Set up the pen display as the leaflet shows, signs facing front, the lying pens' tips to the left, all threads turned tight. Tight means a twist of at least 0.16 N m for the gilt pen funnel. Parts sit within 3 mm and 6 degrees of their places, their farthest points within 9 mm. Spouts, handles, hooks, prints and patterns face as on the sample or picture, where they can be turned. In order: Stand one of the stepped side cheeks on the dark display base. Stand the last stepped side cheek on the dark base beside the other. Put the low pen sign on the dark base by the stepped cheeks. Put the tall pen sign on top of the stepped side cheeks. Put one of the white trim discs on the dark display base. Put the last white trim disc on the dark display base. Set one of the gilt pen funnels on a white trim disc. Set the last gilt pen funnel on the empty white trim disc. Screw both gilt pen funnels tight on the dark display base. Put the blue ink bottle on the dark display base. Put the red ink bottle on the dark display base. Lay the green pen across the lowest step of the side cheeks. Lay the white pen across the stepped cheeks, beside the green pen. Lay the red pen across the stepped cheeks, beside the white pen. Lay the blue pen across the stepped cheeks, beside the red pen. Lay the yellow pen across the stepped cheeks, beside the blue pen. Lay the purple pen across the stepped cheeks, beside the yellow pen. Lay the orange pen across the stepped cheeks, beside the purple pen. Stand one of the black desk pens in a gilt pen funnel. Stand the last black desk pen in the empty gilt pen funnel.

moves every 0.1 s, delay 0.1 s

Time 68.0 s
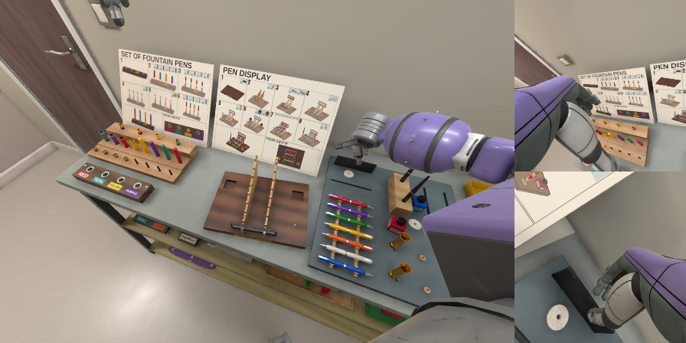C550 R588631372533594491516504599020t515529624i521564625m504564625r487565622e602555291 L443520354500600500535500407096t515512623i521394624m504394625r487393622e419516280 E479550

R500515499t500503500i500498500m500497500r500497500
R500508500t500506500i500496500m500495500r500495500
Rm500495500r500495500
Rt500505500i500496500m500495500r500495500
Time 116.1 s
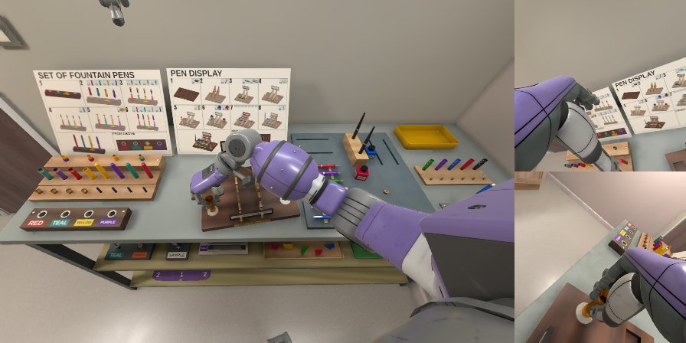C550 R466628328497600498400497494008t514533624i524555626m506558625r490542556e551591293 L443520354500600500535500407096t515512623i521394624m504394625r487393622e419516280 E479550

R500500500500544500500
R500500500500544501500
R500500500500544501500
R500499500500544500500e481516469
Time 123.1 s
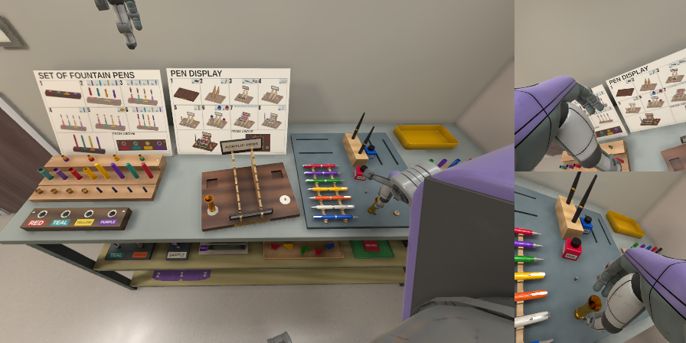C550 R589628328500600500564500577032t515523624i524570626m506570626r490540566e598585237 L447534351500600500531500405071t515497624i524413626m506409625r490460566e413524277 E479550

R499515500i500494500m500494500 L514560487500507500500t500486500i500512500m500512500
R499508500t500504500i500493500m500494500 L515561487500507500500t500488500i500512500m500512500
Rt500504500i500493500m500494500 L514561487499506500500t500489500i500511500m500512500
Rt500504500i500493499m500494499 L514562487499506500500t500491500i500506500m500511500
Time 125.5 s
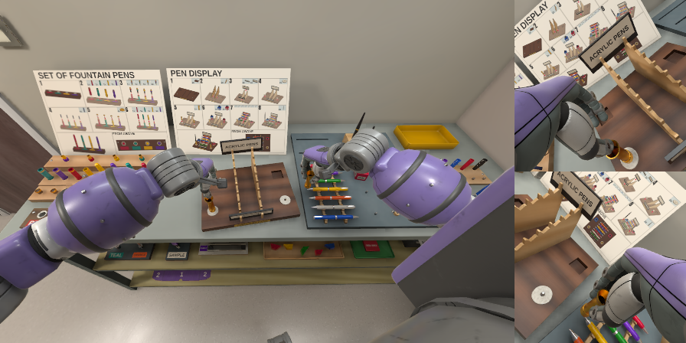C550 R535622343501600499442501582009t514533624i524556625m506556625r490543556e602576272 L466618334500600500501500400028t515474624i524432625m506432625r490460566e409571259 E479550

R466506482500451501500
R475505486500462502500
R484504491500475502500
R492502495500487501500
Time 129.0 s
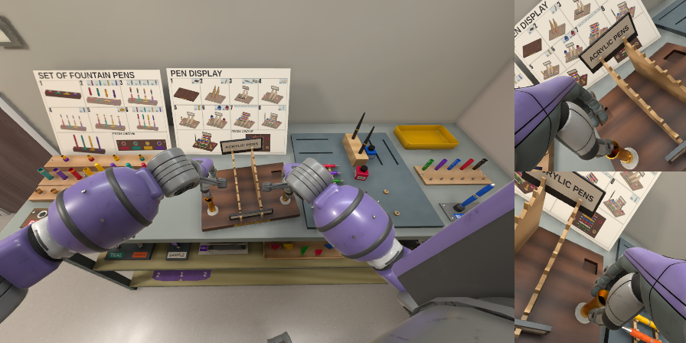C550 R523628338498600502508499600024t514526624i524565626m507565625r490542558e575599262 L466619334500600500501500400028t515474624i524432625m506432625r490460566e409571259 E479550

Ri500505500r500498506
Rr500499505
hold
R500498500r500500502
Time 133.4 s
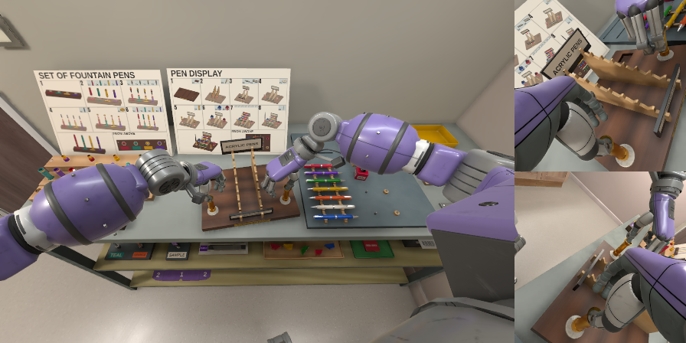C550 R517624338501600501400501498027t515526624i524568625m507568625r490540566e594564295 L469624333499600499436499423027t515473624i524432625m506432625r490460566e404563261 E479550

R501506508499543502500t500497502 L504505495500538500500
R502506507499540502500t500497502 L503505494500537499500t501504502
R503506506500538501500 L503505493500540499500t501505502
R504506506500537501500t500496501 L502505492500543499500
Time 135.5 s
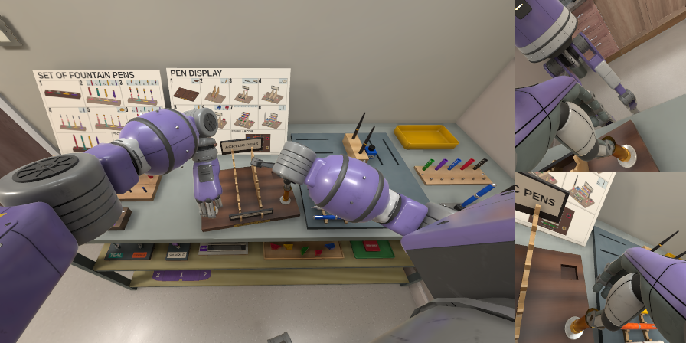C550 R525622343500600500533500594030t516523625i524568625m507568625r490540566e583584285 L467622323500600500473500596030t515477625i524432625m506432625r490460566e439554283 E479550

R492497500500459500500t501497500 L507497505500453500500
R490500499500451499500e535466502 L508500507500444500500t500504500e457508482
R490501497500449500500t500499500 L507500509500441499500t500503500e453508477
R491501496500448500500t499501499 L504500510500439499500t500502500e453509472
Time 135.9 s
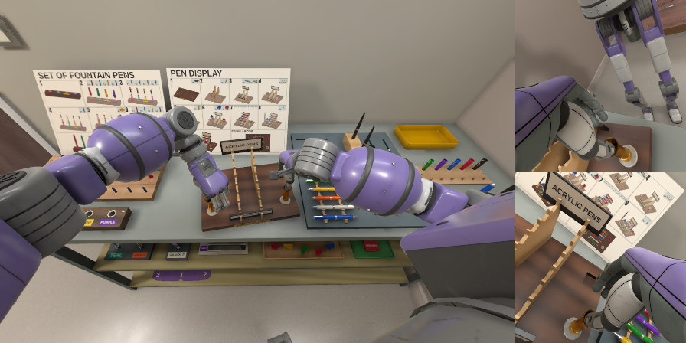C550 R521622343501600500468500595031t516522625i524568625m507568625r490540566e596572286 L470621325499600500414499552032t515479625i524432625m506432625r490460566e423557277 E479550

R493501495500452501500 L502500511501442499500e458507471
R494501495500458501500t499501499 L500501511501445499500t500500499e464503473
R496500495500462501500t499502500 L499501510501448499500e469499477
R496500495500465500500 L498500508501455498500t500500499
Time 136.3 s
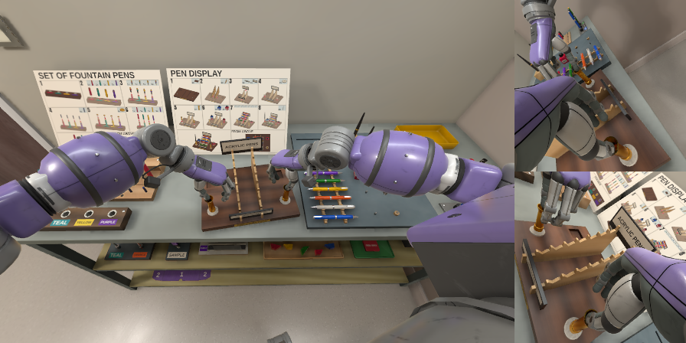C550 R518622341500600500418500557030t515523624i524568625m507568625r490540566e601562289 L471621330498600500403498474031t515478625i524432625m506432625r490460566e408558267 E479550

R498501495500466500500t500502500 L497500507501460498500t500498500
R498501494500465500500 L496500505500464499500t500497500
R499501493499462500500 L496500504500465500500
R500500492499459500500 L496501504500464500500
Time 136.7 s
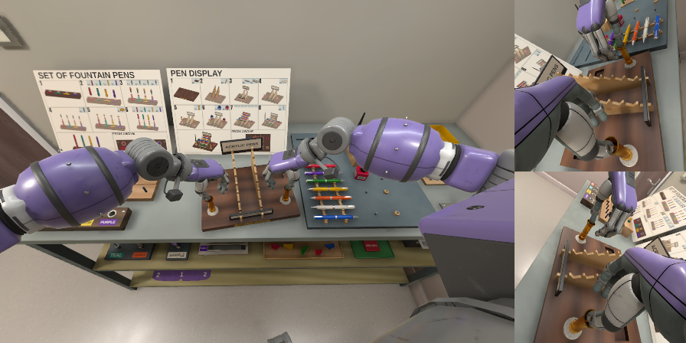C550 R517622338500600500400500509028t515525624i524568625m507568625r490540566e598561294 L469621332499600500431499428029t515476624i524432625m506432625r490460566e403557262 E479550

R501501491500454500500 L494501504500460500500t500499500
R502501491500451500500 L492500504500455500500
R504500491500448499500 L491500503501448500500
R506500492500447499500 L489501501501444500500e523524504
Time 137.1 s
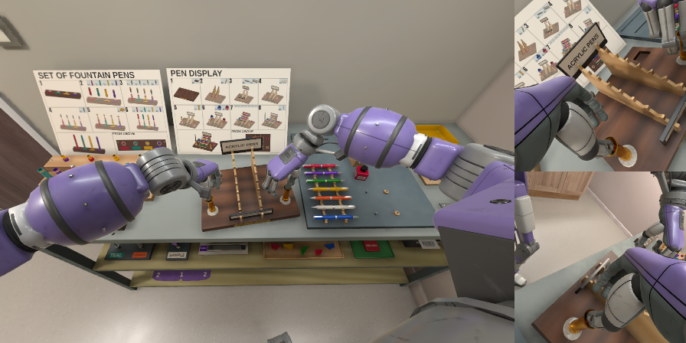C550 R518622334499600500418499443028t515525624i524568625m507568625r490540566e587564301 L466621334500600499489499401028t515475624i524432625m506432625r490460566e406566260 E479550

R508502494500447499500 L489502499501441500500e531522510
R509503496500448499500 L490502497500441501500e537520513
R509504497501454499500 L492503495500447501500e538518513
R507504498501462499500 L494504494500457501500e533513511
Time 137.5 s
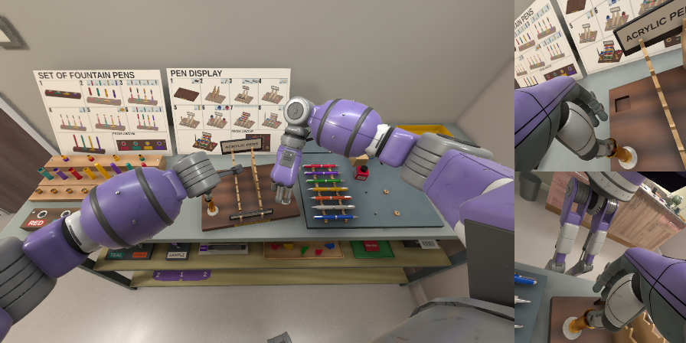C550 R521622332499600500477500403028t515525624i524568625m507568625r490540566e575564308 L462622333501600501565500424028t515475624i524432625m506432625r490460566e420574264 E479550

R505508499500477498500e487496508 L497509495499475501500
R501511500500494499500e495497504 L499512498499494501500
R497509501500514500500e505500498 L502509502499515500500
R494507500500530500500 L505506504499533500500
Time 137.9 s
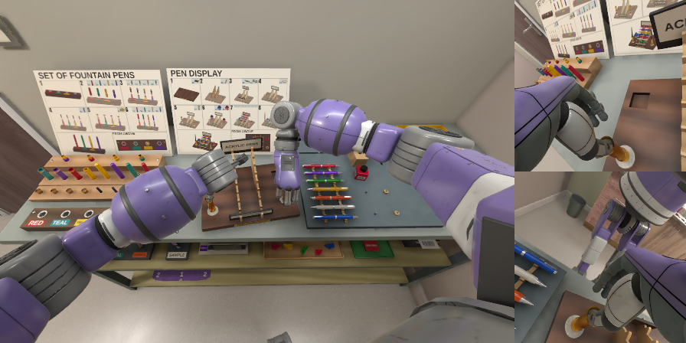C550 R522625332499600501489500401026t516527624i524568625m507568625r490540566e573563310 L461624333500600501575500433027t514474624i524432625m506432625r490460566e423576265 E479550

R492507502499543500500t499498501 L507506505499547501500
R492506504499550500500 L509505504500556501500e463483487
R492506506499553500500t498498501 L510505502500559500500t502502501e464478489
R493506507499554501500 L510505500499560500500e470475493
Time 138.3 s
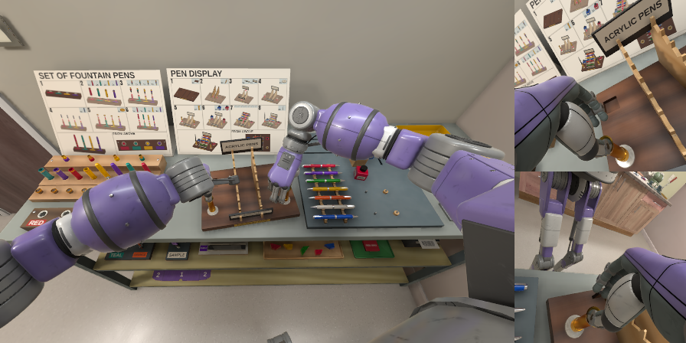C550 R519625334501600501430501429027t515527624i524568625m507568625r490540566e584564304 L465624334500600500509500400027t514474624i524432625m506432625r490460566e409568262 E479550

R495506508499554501500t499497501 L509506498499556500500e479475499
R497506510499552502500 L508505496500550499500e487474504
R498506509499548502500 L506505496500543499500t501503501
R500506509499545502500 L505505496501539499500t502504501
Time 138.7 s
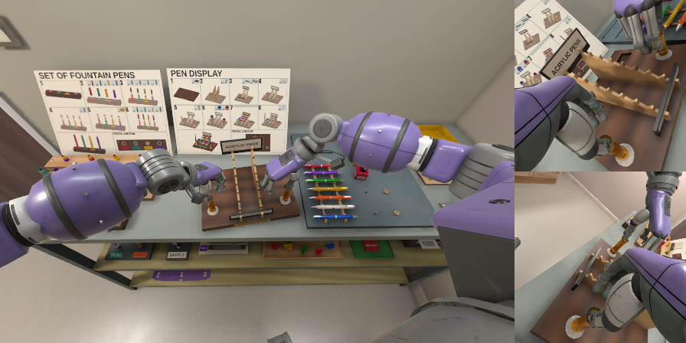C550 R517625338501600501400501495027t515526624i524568625m507568625r490540566e595561296 L469624333499600499440499420026t515473624i524432625m506432625r490460566e403557263 E479550

R501506508499541502500 L504505496501536499500
R502506506500536502500t500497501 L503505495500534499500t501505501
R503506506500534502500 L503505494500537500500
R504506506500535502500 L502505493500542499500
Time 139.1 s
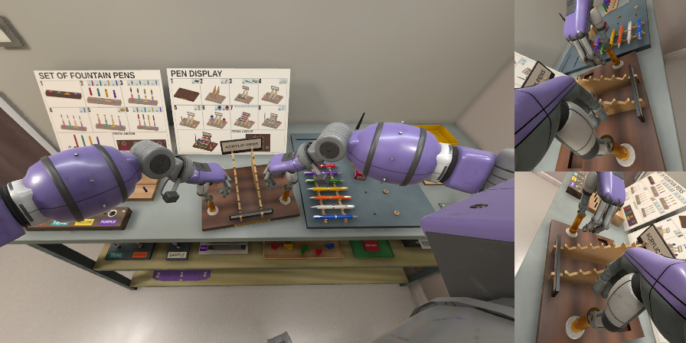C550 R518625341501600500412501547027t514526624i524568625m507568625r490540566e600560292 L471624331499600500408499460026t516473624i524432625m506432625r490460566e406555267 E479550

R505506505500537501500e501517487 L501505491500548499500
R506506505500539501500t500496501 L500505490500553499500t500506502
R507505505500545501500t501495502 L498505489499557499500
R509505505500550501500 L495505489499560499500t500507502
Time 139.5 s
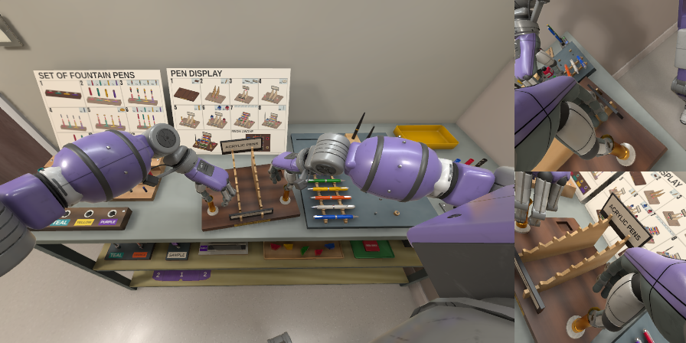C550 R520625343501600499451501587026t514527624i524568625m507568625r490540566e598568288 L471624327499600500405499532026t516473624i524432625m506432625r490460566e419558275 E479550

R510505503501553501500 L493505491499561500500e551492526
R511505501501554501500t501494501 L491505492499560500500t500507501e551490522
R510505499501548501500t501494501 L491505495499552499500t500508501e544494515
R508505498501540500500 L492505497499543499500e534497508
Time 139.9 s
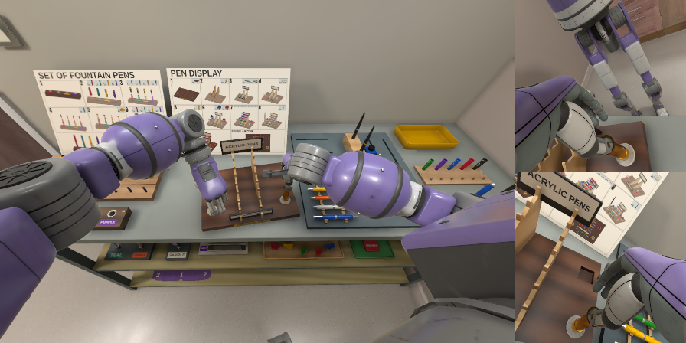C550 R524625343499600500521501598026t515527625i524568625m507568625r490540566e587581286 L468624323500600501460499591026t515473624i524432625m506432625r490460566e437554284 E479550

R504505498500524500500t501493501 L495505499499526500500t499508501
Lt499508501
Rt501492501 L499504500t499509501
R500505500
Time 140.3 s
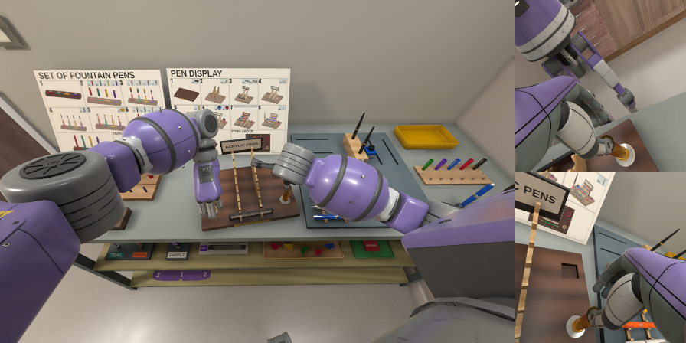C550 R525625343499600500541501591026t515527624i524568625m507568625r490540566e582585286 L466624323499600500481499598027t515474624i524432625m506432625r490460566e442553285 E479550

Rt501492501
R500504499t501492501 Lt500509501
R500500499t501492501 L500499501
R499495500500498500500 L500494501500498499500
R496492501501486500500 L503492502500484499500
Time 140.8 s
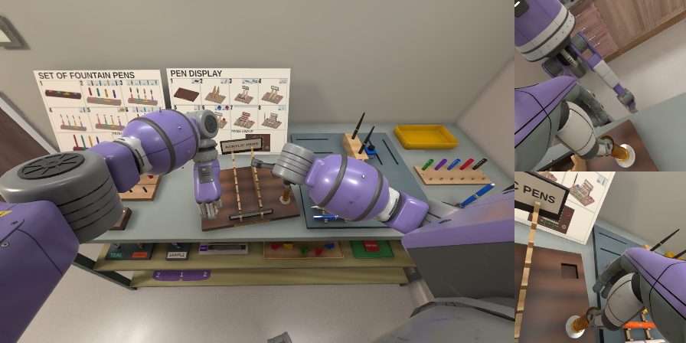C550 R525624343500600499540501591027t515526625i524568625m507568625r490540566e582584286 L466624322499600500481500598029t515475624i524432625m506432625r490460566e440553284 E479550

R494492501501471500500 L506493503500467499500
R492497500500458500500 L508497505500452499500e466504488
R490500499500451500500t500498500 L508499507500443499500t500503500e456505482
R490501497500449500500 L506500510500440499500t500502500e452507477
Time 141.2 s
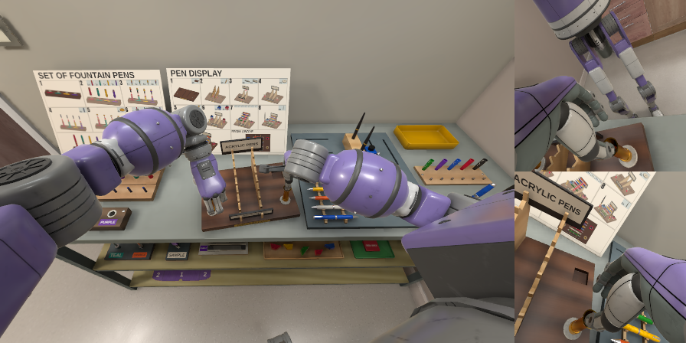C550 R522622343500600500495500600032t516521625i524568625m507568625r490540566e593575286 L469621324499600500434499575033t515479625i524432625m506432625r490460566e427554280 E479550

R491501495500449500500t500499499 L504500511500439499500t500501500e452507473
R493501494500453501500t499500499 L502501511500441499500t501500500e457504472
R494500495500457501500t499499500 L500500511501444499500e463499474
R496500495500463501500t499500500 L499500509501450498500t501500500e471494480
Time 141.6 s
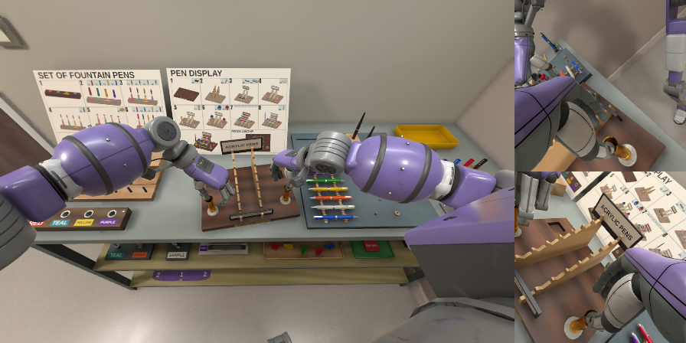C550 R519622341501600500431501572031t515523624i524568625m507568625r490540566e601562289 L471621329498600499400498499031t515478625i524432625m506432625r490460566e410555270 E479550

R497500495500466501500t500502500 L498500508501456498500t500499500
R498500495500467500500t500503500 L497499507501462499500t500498500
R498501494500466500500 L497500505501466499500t500497500
R498501493500463500500 L497500504500467499500
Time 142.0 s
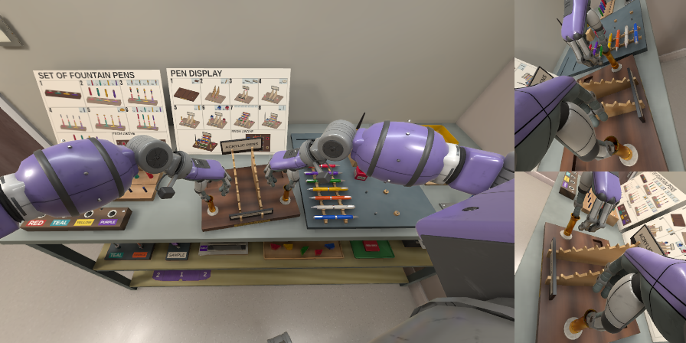C550 R517622339500600500404500530029t515524624i524568625m507568625r490540566e599559293 L470621332499600500419499441030t515477625i524432625m506432625r490460566e403551265 E479550

R499501492500459500500 L496501504500466499500
R501501491500454500500 L494501504500462500500
R503501491500450499500 L492501504500456500500
R505500491500447499500 L490500503501448500500
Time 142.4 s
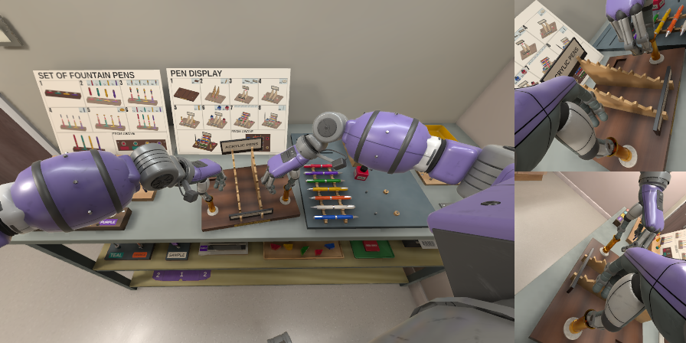C550 R517622336500600501405500468028t515525624i524568625m507568625r490540566e591563299 L468621333500600499460499408028t515475625i524432625m506432625r490460566e403557263 E479550

R506500492500448499500 L489500502501443500500e521526505
R508502494500447499500 L489501499500440500500e530524511
R509503496500448499500 L490502497500440501500e536522514
R509503498500453499500 L492503495500446501500e537518514
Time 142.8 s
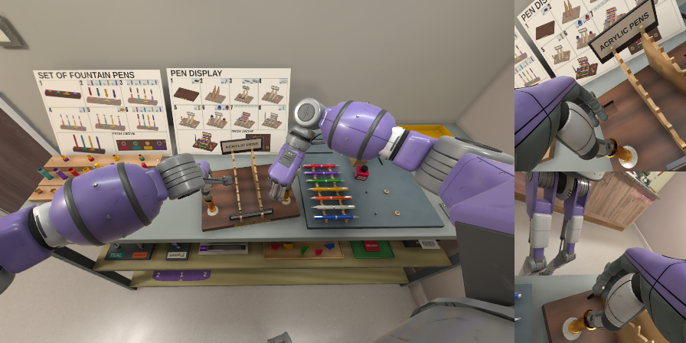C550 R520622332499600500454500411028t515525624i524568625m507568625r490540566e578564307 L463621334501600500540499408028t515475625i524432625m506432625r490460566e414567266 E479550

R508505499500462498500 L494505494500457501500e532514511
R505508499500478498500 L497509495499474501500
R501511499500494499500 L499512498499493501500
R497509500500514500500 L502509502499516501500
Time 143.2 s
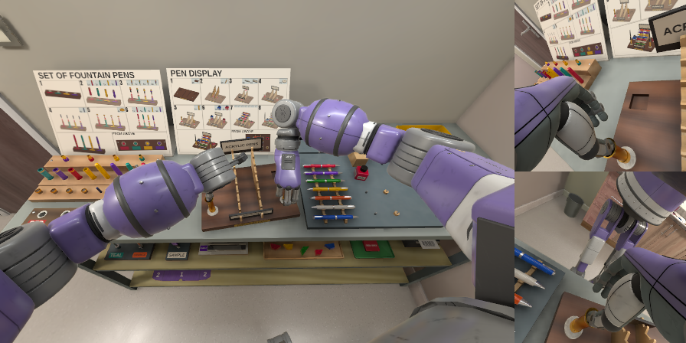C550 R522624332499600500497500400027t515526624i524568625m507568625r490540566e572564310 L461624332500600501580500440028t515475624i524432625m506432625r490460566e423572268 E479550

R494507501500530500500 L505506504499534501500
R492507502500543499500 L507506505499548500500e467486489
R492507504499550500500t499498501 L509506504500557500500e464481488
R492506506499554501500 L510505502500562500500e466477488
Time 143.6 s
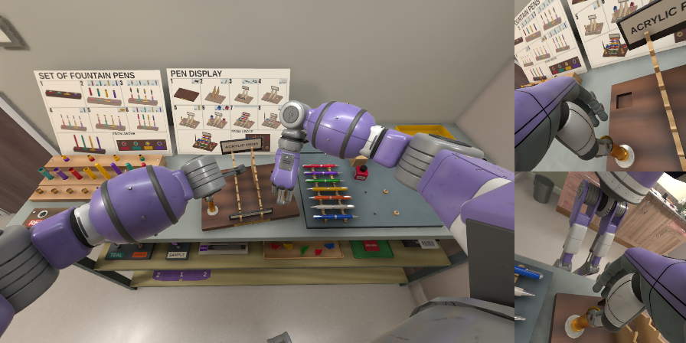C550 R520625333500600501453501412027t516526624i524568625m507568625r490540566e580566305 L463624334500600500539500408027t514474624i524432625m506432625r490460566e411566265 E479550

R493506507499554501500 L511506500500560500500t501501500e474476493
R495506509499555501500t499498501 L510506498500556500500t501502501e482474499
R497506510499554501500 L508505496500551500500t501502501
R498506509499549502500t500497501e525491482 L506505496500543500500t502503501
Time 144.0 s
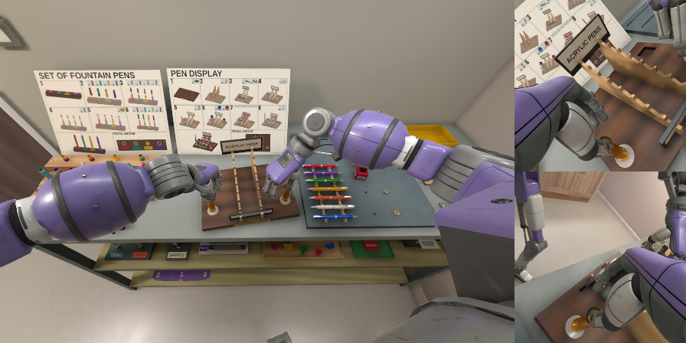C550 R517625336501600501405502470026t515527624i524568625m507568625r490540566e592564297 L468625334499600499459499409026t514473624i524432625m506432625r490460566e403554265 E479550

R500506509499545502500 L504505496500537499500
R501506508499540502500 L503505496500534499500t502504501
R502506506500536502500 L502505496500533499500
R503506505500534502500t500496501 L503505495500536499500t501505501
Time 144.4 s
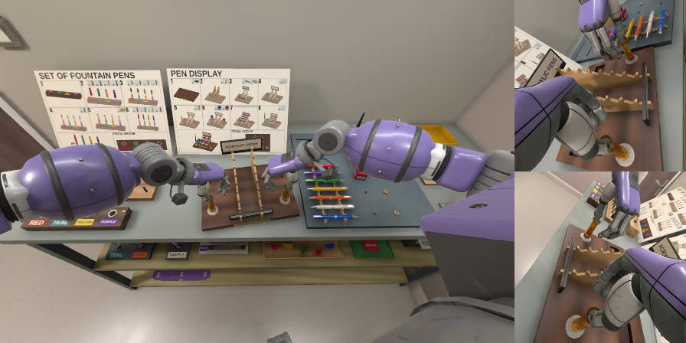C550 R517625340501600500405501530027t515526624i524568625m507568625r490540566e599561292 L470625332499600499419499442026t515473624i524432625m506432625r490460566e405550269 E479550

R503506505500534502500 L503505493500540499500
R504506505500536501500 L501505491500547499500
R506505505500540501500 L500505490500553499500t500505501
R508505505500545501500t501495501 L498505489500557499500t500506502e539505524
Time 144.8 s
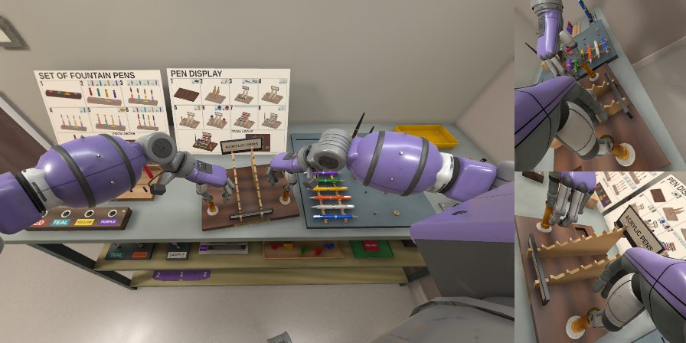C550 R519625342501600499432501573027t514527624i524568625m507568625r490540566e599566288 L471625329499600500400499500026t516473624i524432625m506432625r490460566e414555273 E479550

R509505504501550501500 L495505489500560499500t499507502e546499526
R510505503501553501500 L493505490499562499500e552497525
R510505501501554501500t501494501 L491505492499561500500e554497521
R509505499501548501500 L491505495499554500500t500508501e546497515
